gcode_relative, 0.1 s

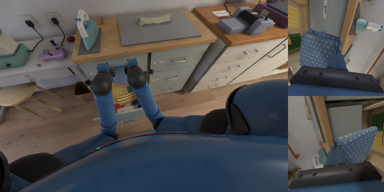R 545 -45 859, 90 0 -44, -44 0 -90, 3. L 545 99 859, 90 0 -44, 44 0 90, 3. Base. Camera 93 -15 1274, 47 -11 -88, -23 -97 0

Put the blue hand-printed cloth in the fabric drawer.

T1 G91 G1 X0.7 Y2.9 Z-15.8 A0.1 B2.0 C0.0 S0.0
T2 G91 G1 X0.3 Y2.8 Z-15.6 A0.2 B2.3 C0.0 S0.0
